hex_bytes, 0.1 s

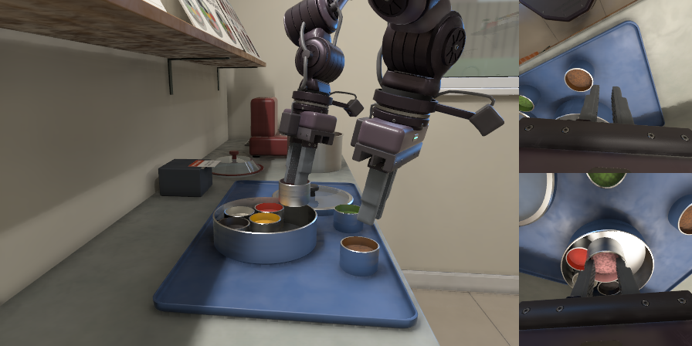R 64 167 629, -19 98 -8, 39 0 -92, 29. L 144 162 445, -17 98 12, -61 0 -79, 17. Base. Camera 280, 0 24 97, 100 1 0

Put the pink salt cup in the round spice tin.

80D7FE838800800800B55800800800800800800D94800800800
